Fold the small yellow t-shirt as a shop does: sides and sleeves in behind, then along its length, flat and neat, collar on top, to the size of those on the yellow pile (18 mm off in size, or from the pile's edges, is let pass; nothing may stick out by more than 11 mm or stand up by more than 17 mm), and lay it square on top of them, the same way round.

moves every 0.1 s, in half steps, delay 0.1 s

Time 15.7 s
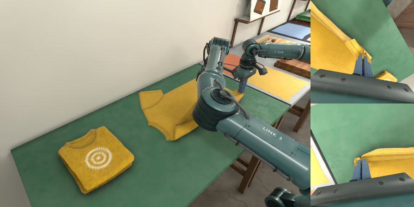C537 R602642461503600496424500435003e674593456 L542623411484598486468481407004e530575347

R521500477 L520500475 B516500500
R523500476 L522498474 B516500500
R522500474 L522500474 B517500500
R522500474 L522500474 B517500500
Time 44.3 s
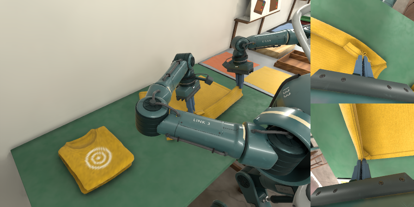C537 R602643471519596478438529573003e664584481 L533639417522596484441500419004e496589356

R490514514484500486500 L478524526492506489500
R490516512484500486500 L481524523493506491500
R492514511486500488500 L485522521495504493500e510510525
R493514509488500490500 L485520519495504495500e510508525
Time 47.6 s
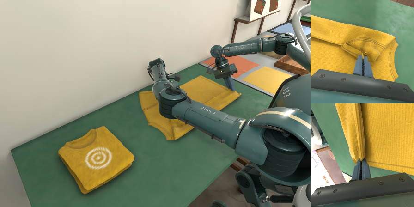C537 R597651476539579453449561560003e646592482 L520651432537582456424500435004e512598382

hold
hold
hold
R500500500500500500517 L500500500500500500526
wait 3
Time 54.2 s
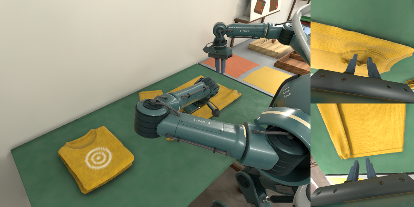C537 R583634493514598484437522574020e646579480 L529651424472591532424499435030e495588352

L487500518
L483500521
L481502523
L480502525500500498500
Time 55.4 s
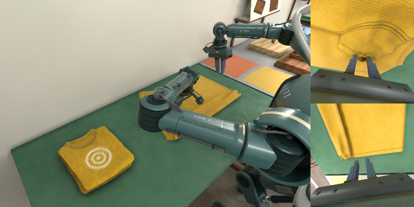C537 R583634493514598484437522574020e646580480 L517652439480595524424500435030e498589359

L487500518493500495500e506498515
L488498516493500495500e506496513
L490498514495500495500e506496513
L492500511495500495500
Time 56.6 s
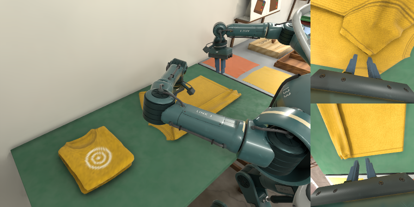C537 R583634493514598484437522574020e646579480 L512650446487598515424500435030e501588366

L484468517495500497500
L485464519495500497500
L486466516495500497500
L488468516
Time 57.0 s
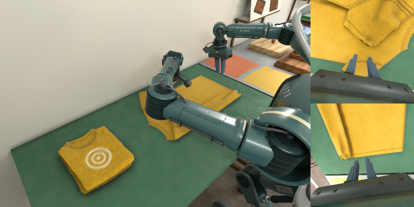C537 R583634493514598484437522574020e646579480 L509643450489599512424500435030e503586369

L490476512498500498500
L493486507
hold
L500498502
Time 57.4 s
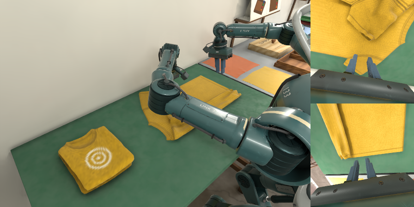C537 R583634493514598484437522574020e646579480 L507639452491599510424500435030e504584371

hold
hold
hold
B502495500
B507487500
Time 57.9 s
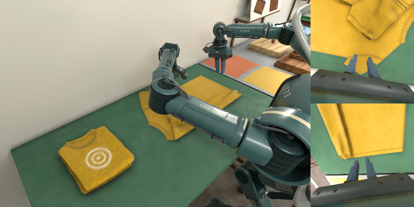C537 R583634494514598484437522574020e646579481 L508639452491599511424500435030e504584372

R502502502500500502500 B511478500
B513475500
B512476500
B509482500
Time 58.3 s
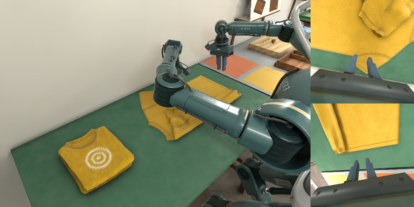C537 R587634504513598484436521574020e651579491 L512639463490599511424500435030e509584382

B504491500
hold
hold
hold
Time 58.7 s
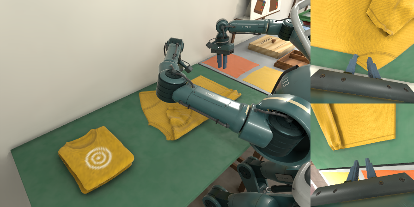C537 R588634506513598484436521574020e652579493 L513639465490599511424500435030e510584384

hold
hold
R500500500500500500508
L500500500500502500500
R498500500 L498500500498504500500
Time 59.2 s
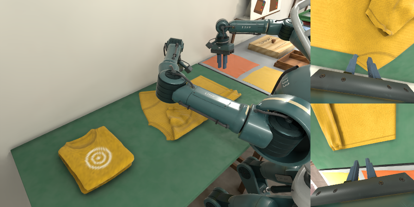C537 R588634506514598484436521574028e652579493 L513639465490599511424500435030e510584384

R498502500 L498502500498504500500
R498502500 L498502502498506500500
R496502503 L496502501498508502500
R494502503502500502500 L496500501496510503500
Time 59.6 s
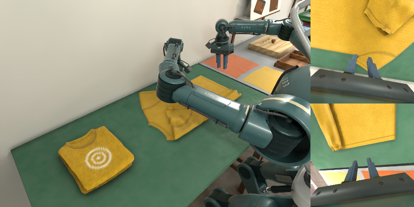C537 R588634506513598484437521574028e652579493 L512639465490599510421498439030e510584385

L496502501496512503500
R496502503 L494502503496514501500
R494502503 L494502503494516501500
R492504503500500502500 L494502503494518503500
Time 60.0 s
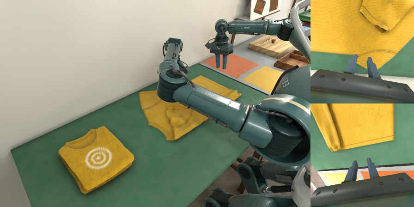C537 R587635507513598485436520575028e651580493 L511639465490599508416496446030e511585386

R492504503502500502500 L492502503494518503500
R492504503 L490504502494520503500
R492506503502500502500 L490504502492520503500
R490506504 L492504503492522503500
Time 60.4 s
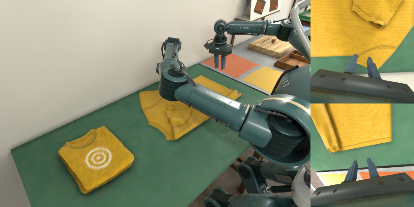C537 R585636507512598486436519575028e650580493 L510640466489599505409492459030e512585388

R490506504 L490502504492524503500
R488504504502500502500 L488504504493526505500
R491504505 L488504504493526505500
R491504505502500502500 L490504504492526503500
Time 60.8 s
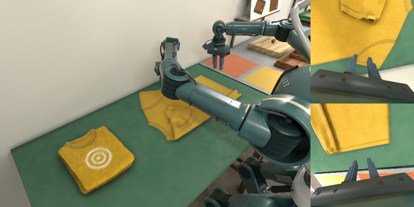C537 R583637508511599487436517575028e648581493 L507641466487599501404487477030e514586391

R488506504502500502500 L488504504490526504500
R488506504502500502500 L488504504490528504500
R489506506503500504500 L488504504491530505500
R487506506 L486504504491530505500e512496514
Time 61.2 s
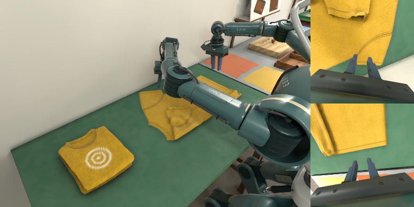C537 R581638509510599489436515575028e647581493 L505641467484599497401484498030e517586394

R487506506502500502500 L487504506490530504500e515494516
R488506504502500502500 L485504506490532504500
R488508504502500502500 L486504504491532505500
R487508506502500502500 L486504504489532506500
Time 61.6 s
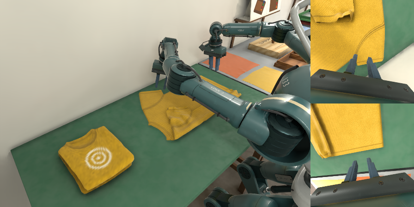C537 R578639510508599490436513576028e644582492 L502642468480598494404482522030e519586397

R487506506503500504500 L487504506489532506500
R489506506503500504500 L487504506491532505500
R489506506504500501500 L486504504490532504500
R487506506504500501500 L486504504490532504500
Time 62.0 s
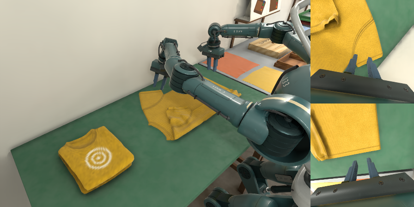C537 R576641512506599492436510576028e642583492 L499643469475596492413481545030e522587399

R486506504 L485504506491530505500
R486506504502500502500 L485504506491530505500
R487506506503500504500 L487504506491532505500
R489506506 L487504506490532504500
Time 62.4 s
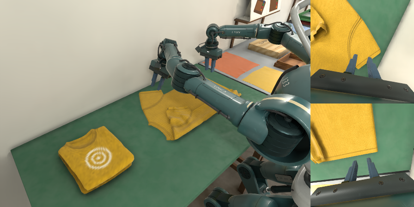C537 R572642513505600494436507576028e640583491 L496644471469595491428483568030e524588401

R488506504502500502500 L487504506490530504500
R486506504502500502500 L487504506491528505500
R489506506502500502500 L487504506491528505500
R491506505502500502500 L489502506490526504500
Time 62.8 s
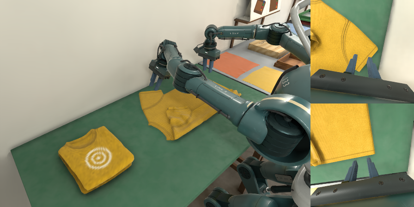C537 R570643514504600496435506576028e638584491 L493645472465593492443486581030e525589403

R491504505502500502500 L489502506492526503500
R490504504502500502500 L489504506492526503500
R488504504502500502500 L488504504492524503500
R490506504502500502500 L491504505492522503500
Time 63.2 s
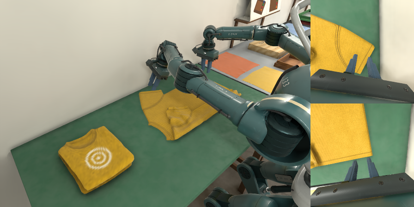C537 R568644515502600497435504576028e636585490 L491645473461592493460491591030e526589403

R492504503 L491502505495522505500
R492504503502500502500 L491502505494520503500e502496500
R492504503 L490502504494518503500e502494500
R492504503500500502500 L492502503494518503500
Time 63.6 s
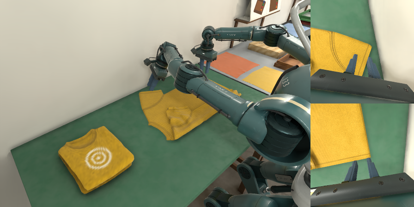C537 R566645516501600499435502576028e635585490 L488646474458590495477495597030e526589404

R492504503500500502500 L494502503494516503500
R494502503 L494500503496514503500
R496502503 L494502503496512501500
R496502503502500502500 L494500503496510501500
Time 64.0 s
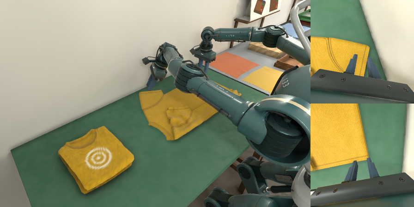C537 R565646516500600499435501576028e634586489 L488646475456590496487498599030e526589403

R496502501 L496502503498510500500
R498502502 L498502502498508502500
L496500501498506502500
R498502500
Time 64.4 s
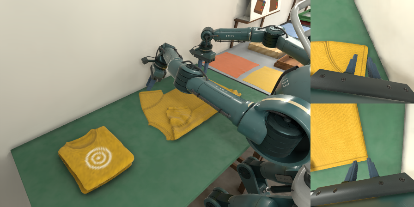C537 R564646517500600500435500576028e634586489 L487647475455589497493499600030e526589403

R498500500 L498500500500502500500
hold
hold
hold
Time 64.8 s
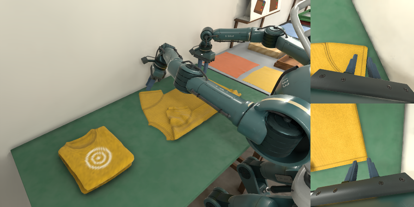C537 R564646517500600500435500576028e634586489 L486647475455589498494500600030e526589403

R500502500 L500502500
R500508500 L500506500
R500512498 L500510500
R500512498 L500510500
R500510500 L500510500498500500500
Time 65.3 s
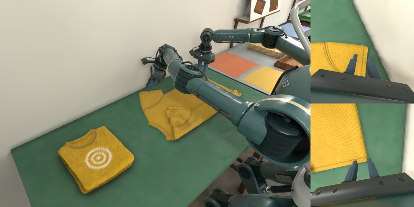C537 R564648516500600500435500576028e633587489 L486648475455589498494500600030e526590403

R500512500 L502510500
R500512500 L502512500
R500512500 L500512500
R500512500 L500512500
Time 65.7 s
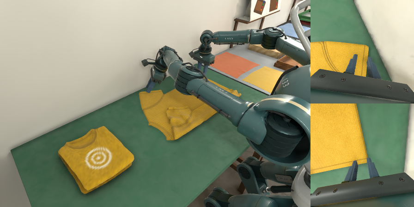C537 R564651516500600500435500576028e633588489 L486651475455589497494501600030e526592404

R500512500 L500512500
R500512500 L500512500
R500510500 L500510500
R500510500 L500510500
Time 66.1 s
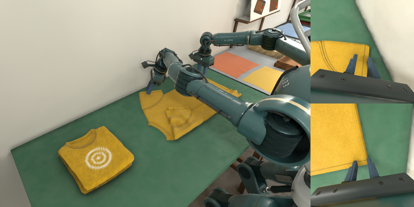C537 R564653516500600500435500576028e633590489 L487653475455589497494501600030e526593404

R500508500 L500508500
R500506500 L500506500
R500504500 L500504500
R500504500 L500504500
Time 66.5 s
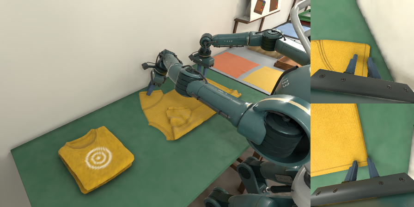C537 R564654517500600500435500576028e633590489 L487654475455589497494501600030e526594404

R500504500 L500504500
R500506500 L500504500
R500506500 L500506500
R500500500 L500500500
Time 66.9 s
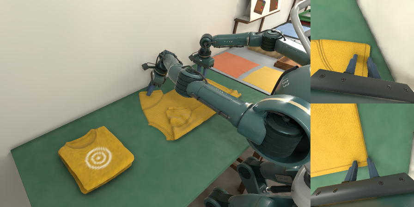C537 R564655516500600500435500576028e633591489 L487655475454589497494500600030e527594404

hold
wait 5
R500502500 L498502500
R500504500 L496506501
R500506500 L496508501
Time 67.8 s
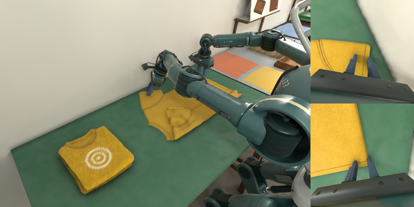C537 R564655516500600500435500576028e633591489 L486655475455589497494501600030e527595404

L498508498
R500508500 L498508498
hold
L498510500
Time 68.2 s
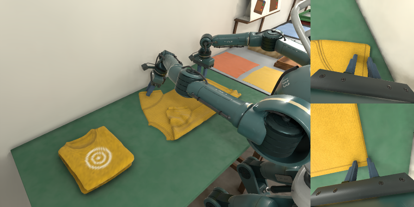C537 R564655516500600500435500576028e633591489 L486655475454589497494500600030e527595404

hold
hold
R500508500500500498494 L500510498500500498494
R500508498 L499510496
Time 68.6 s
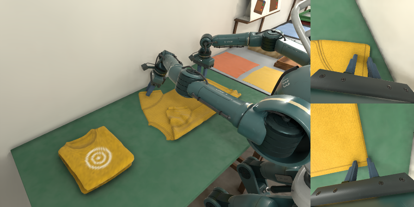C537 R564655516500600500435500576028e633591489 L486655475454589497494500600030e527595404

R501508496 L499510494
R503508495500500500494 L499510494500500500494
R505508493 L501510492
R505508495500500500494 L501510492498500498494
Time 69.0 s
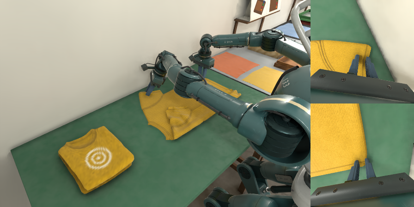C537 R565655516500600500435500576016e634590490 L486655474454589498495499600018e524594402

R505508495 L498510490
R505508495500500500497 L499510492500500498496
R505508495 L498510490
R504508497500500500497 L499510494498500500497
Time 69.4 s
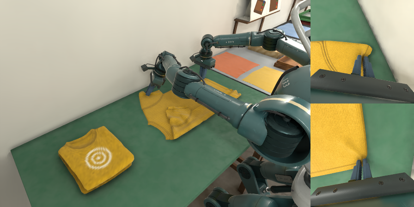C537 R565655514500600500435500576005e636590490 L486655473455589498495499600006e523593401

hold
R502510500
hold
hold
R502508500498500498504
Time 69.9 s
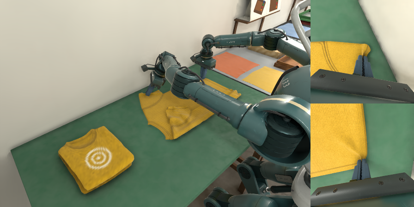C537 R566655514499600501435499576002e636590491 L486655472454589498495500600003e523593401

hold
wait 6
L500508498500498498500
R502506500500500500500 L502504498
R502504500502500500500 L501498496502498500500
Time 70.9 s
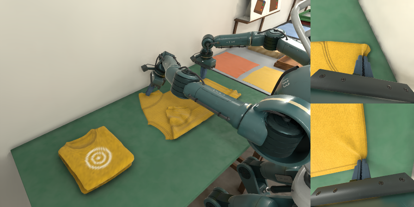C537 R566655514500600500435500576002e636590491 L486655472455589497494500600003e522593401

R504502499502500502500 L501492496502496500500
R504498497502500502500 L501484496504496499500
R504494497502500502500 L505478495504494501500
R504490497505500503500 L507474491506492501500
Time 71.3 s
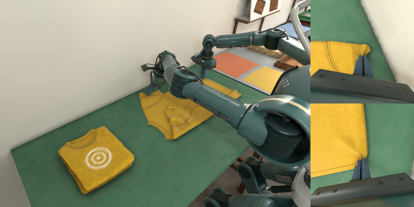C537 R566654514498600502435497576002e638589491 L487652471454589498491497600003e520591398

R504488497505500505500 L508470489508492501500
R505486495505500505500 L510468486508492501500
R505486491507500505500 L512468486508490501500
R507486491507500505500 L515468481508490499500
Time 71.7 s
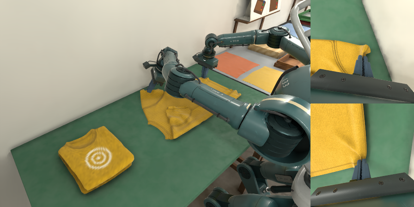C537 R567652513495600506435493576002e642587492 L489647469454589501486492599003e516586394

R507486491507500505500 L517466479508490501500
R509486491507500505500 L521466477508488501500
R509486491507500507500 L523468476510488500500e486470474
R511488490505500507500 L522470472510488500500e486470472
